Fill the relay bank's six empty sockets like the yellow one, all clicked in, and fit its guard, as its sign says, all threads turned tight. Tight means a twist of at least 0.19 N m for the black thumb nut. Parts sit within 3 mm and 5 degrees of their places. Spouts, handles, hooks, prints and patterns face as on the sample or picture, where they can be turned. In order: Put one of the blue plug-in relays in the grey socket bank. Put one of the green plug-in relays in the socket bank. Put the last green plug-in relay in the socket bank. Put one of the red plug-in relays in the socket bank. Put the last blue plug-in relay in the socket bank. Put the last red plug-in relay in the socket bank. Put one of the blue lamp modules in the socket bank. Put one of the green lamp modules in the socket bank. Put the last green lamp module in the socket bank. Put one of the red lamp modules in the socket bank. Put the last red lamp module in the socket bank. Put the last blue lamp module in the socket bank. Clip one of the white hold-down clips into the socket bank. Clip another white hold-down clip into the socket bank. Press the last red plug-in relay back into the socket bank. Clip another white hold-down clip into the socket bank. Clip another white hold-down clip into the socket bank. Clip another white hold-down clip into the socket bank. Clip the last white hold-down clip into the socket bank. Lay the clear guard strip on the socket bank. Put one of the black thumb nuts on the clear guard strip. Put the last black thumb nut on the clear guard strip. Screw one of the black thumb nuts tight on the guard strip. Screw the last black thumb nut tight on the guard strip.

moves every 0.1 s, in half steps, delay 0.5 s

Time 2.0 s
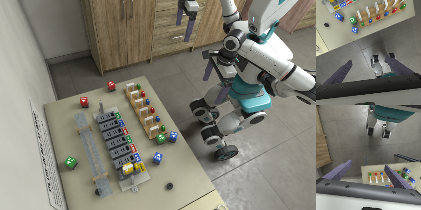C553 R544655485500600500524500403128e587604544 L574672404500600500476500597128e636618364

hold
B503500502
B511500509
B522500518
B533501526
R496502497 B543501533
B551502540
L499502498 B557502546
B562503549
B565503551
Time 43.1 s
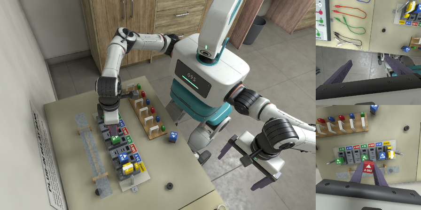C553 R473696358500600501528501404034e476640431 L582673314500600500433500575128e647640327

hold
hold
R500500500
R500500500
hold
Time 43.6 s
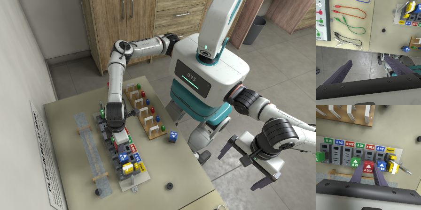C553 R475720354500600500545500411034e473649430 L582673314500600500433500575128e647640327

hold
R500506500
R500512500501500502500
R500514500
R500514500
R500516500
R500516500
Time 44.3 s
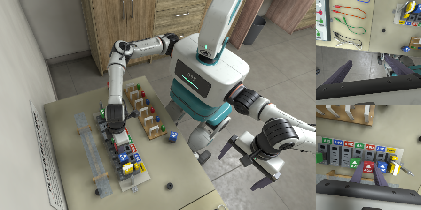C553 R475721355500600500545500411034e473649430 L582673314500600500433500575128e647640327

R500522500
R500528500
R501536502
R501544502
R499542503
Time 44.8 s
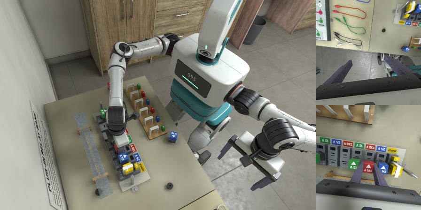C553 R475724355499600500545500411034e473651429 L582673314500600500433500575128e647640327

hold
hold
hold
R501516502
R501500502502500499510
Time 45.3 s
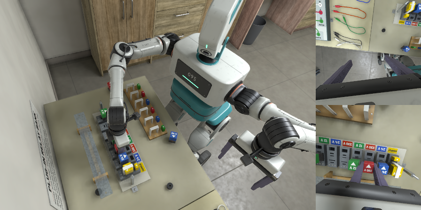C553 R475725355499600499545500411034e473651430 L582673314500600500433500575128e647640327

R501496502502500499508
hold
hold
hold
hold
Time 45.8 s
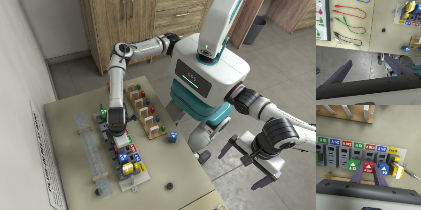C553 R475726355499600500545500411034e473652429 L582673314500600500433500575128e647640327

R500474500
R503448501500500500508
R515438503500506500500
R530444510500518500500
R554460518500546500500
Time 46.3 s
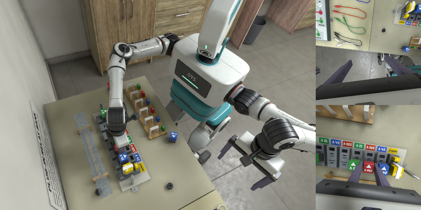C553 R475725355500600500545500411042e473652429 L582673314500600500433500575128e647640327

R573478524500574500500e507458514
R581492526500586500500e511458512
R582498528500590500500e513462509
R582500528501590497500e516466505
R581502526501590497500e521464503
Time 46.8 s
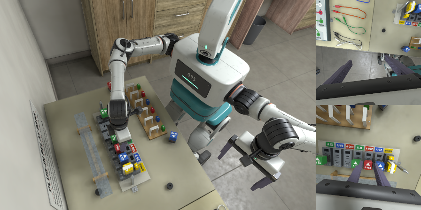C553 R480712356500600500535500406050e474643432 L582673314500600500433500575128e647640327

R581504526499592498500
R581506526500592500500
R582508528500590500500
R582510525499590498500e547458496
R581512526499590498500e554456495
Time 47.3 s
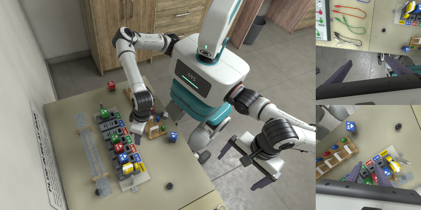C553 R502710364500600500456500410050e478632434 L582673314500600500433500575128e647640327

R578516525500588500500e556462492
R570528523500570500500e554474486
R557538520501548497500e544486484
R535532511501526497500e525496487
R513520504e509502491
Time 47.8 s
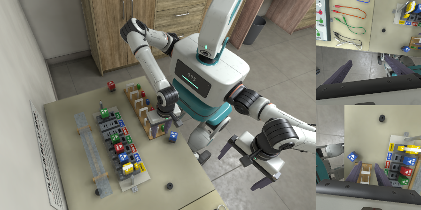C553 R524713371500600500403499474050e490621433 L582673314500600500433500575128e647640327

R503512501e500504496
Re497502499
hold
hold
R499526498
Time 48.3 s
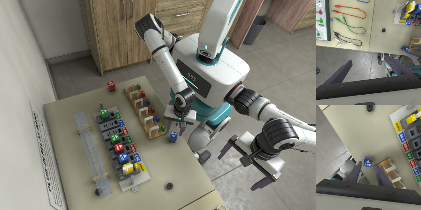C553 R539720376500600500402500522050e500617429 L582673314500600500433500575128e647640327

R499552498
R500554500
R500540500
R500522500
hold
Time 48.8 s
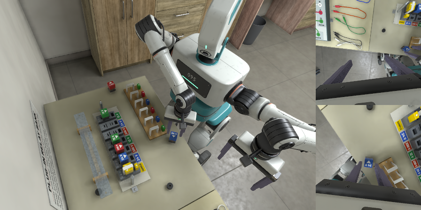C553 R539723376500600500402500522050e500618428 L582673314500600500433500575128e647640327

hold
R500500500498500501474
hold
R500500500500500500500
hold
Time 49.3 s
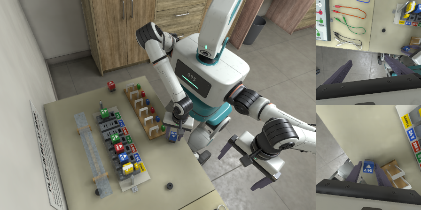C553 R539732376500600500402500522050e501622425 L582673314500600500433500575128e647640327

hold
hold
hold
hold
R498470501
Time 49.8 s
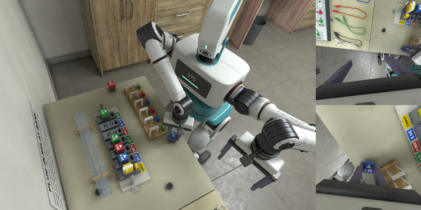C553 R539732376500600500402500522034e501622425 L582673314500600500433500575128e647640327

R492440502500496500500
R467418506500472500500
R440410510500444500500
R413426515502424499500
R396452517503410501500
R387474517501404502500e421534556
R384488519500404500500e428538557
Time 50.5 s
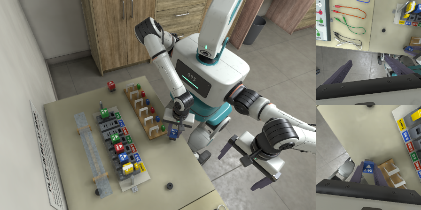C553 R534719377500600499400500507034e497618431 L582673314500600500433500575128e647640327

R385500520500404500500
R385506520501404502500
R384510519501402502500
R384514519501402502500e460544545
R385518520499404503500e467540541
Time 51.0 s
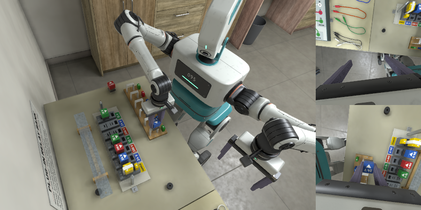C553 R508709381501600500423500436034e475625447 L582673314500600500433500575128e647640327

R387520520499406503500e472542537
R396530517500424500500e478540527
R415538514501446502500
R450534507501470502500
R483524502
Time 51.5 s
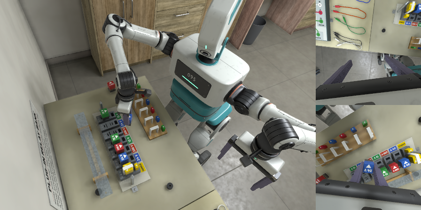C553 R476712387500600500503500400034e461638460 L582673314500600500433500575128e647640327

R497512499
hold
hold
hold
hold
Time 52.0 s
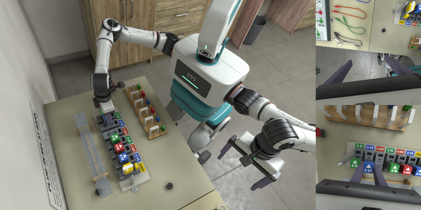C553 R458720390500600500545500411034e457647464 L582673314500600500433500575128e647640327

hold
R502506499
R502512499
R501514502
R500514500
R500516500
R500516500
R501520502
R501528502
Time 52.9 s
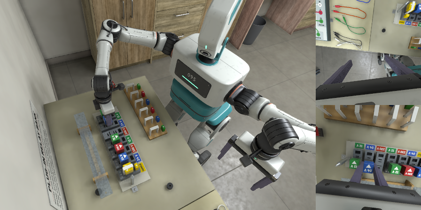C553 R458723390500600500545500411034e457648464 L582673314500600500433500575128e647640327

R501536502
R501540502
R501542502
hold
hold
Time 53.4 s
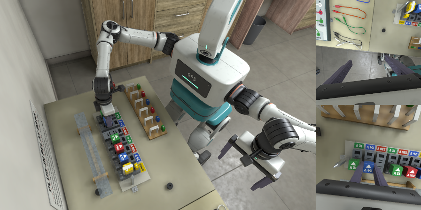C553 R458725389500600500545500411034e456649464 L582673314500600500433500575128e647640327

R501514502
R501500502502500499510
R501496502500500500508
hold
hold
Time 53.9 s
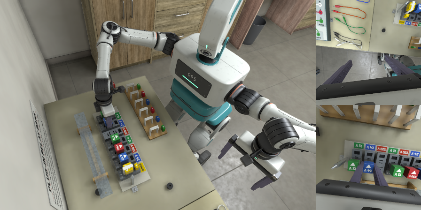C553 R458726389500600500545500411034e456650464 L582673314500600500433500575128e647640327

hold
hold
hold
hold
R500474500
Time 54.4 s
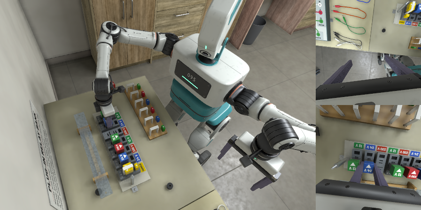C553 R458726389500600500545500411042e456649464 L582673314500600500433500575128e647640327

R499446503502498499508
R499424516e508464516
R498420537500498500500e507462539
R495436574500496500500e501476576
R492462607500494500500e497496605
R491484623500494500500e500512619
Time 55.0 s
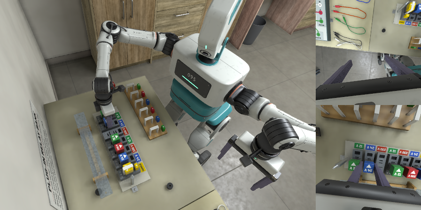C553 R458722390500600500545500411042e457647465 L582673314500600500433500575128e647640327

R492498625502492499500e507522620
R490508626502492499500e515534618
R490514626502492499500e523544616
R491524623502492499500e532552612
R493536618502492499500
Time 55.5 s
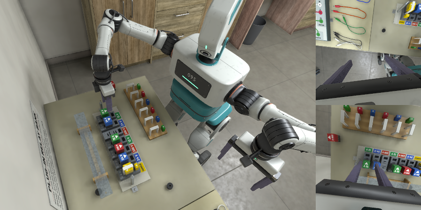C553 R456705412499600499549500413050e457643487 L582673314500600500433500575128e647640327

R493552593
R495562565
R498552535503498501500
R499530512
R500514500502500499500
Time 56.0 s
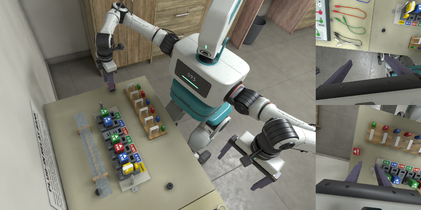C553 R454709442500600499555499416050e465656519 L582673314500600500433500575128e647640327

hold
R500500500
hold
hold
hold
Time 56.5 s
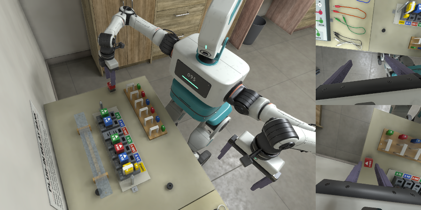C553 R453721454500600500556500417050e469663527 L582673314500600500433500575128e647640327

R500528500
R500552500
R500554500
R500540500
R500522500
hold
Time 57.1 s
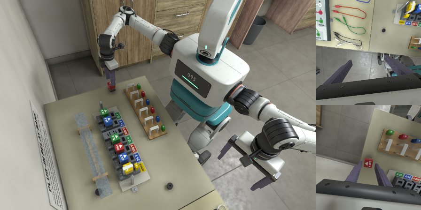C553 R453723454500600500556500417050e469664527 L582673314500600500433500575128e647640327

hold
R500500500500500500474
hold
hold
hold
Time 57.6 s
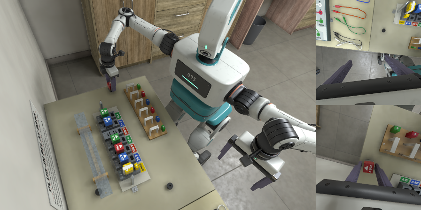C553 R453732454500600500556500417050e469665527 L582673314500600500433500575128e647640327

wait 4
R501474493500502500500
R503446479500508500500
R507432447500530500500e471456452
R510428414500552500500
R514432394500564500500
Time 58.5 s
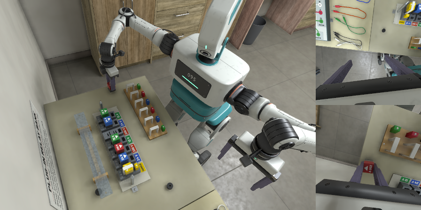C553 R453732454500600500556500417034e469665527 L582673314500600500433500575128e647640327

R517440388500566500500
R516442386498568501500
R515442385498568501500e490438393
R515444385498568501500e502440389
R515444385498568501500e512446391
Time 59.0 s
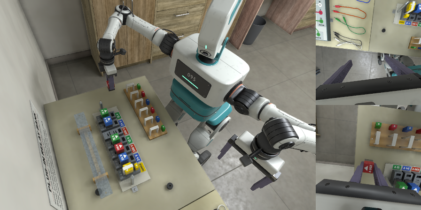C553 R455715437500600501525501403034e461653511 L582673314500600500433500575128e647640327

R514444387498568501500
R514448390498568501500
R514474399498560501500
R511510416498554501500
R506560441498552501500
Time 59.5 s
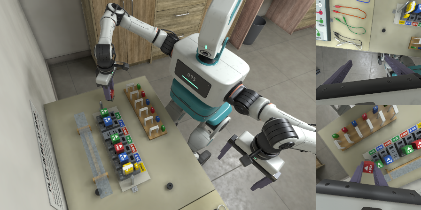C553 R459701409500600501468501405034e459637480 L582673314500600500433500575128e647640327

R503600462498550501500e496528466
R501612479498532501500e489534483
R500600491498512501500e487536491
R499568498e489526496
R499536503
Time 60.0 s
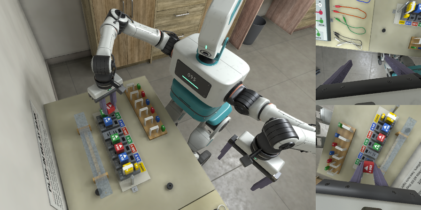C553 R463698381500600501418501442034e465633455 L582673314500600500433500575128e647640327

R501514502
hold
hold
hold
hold
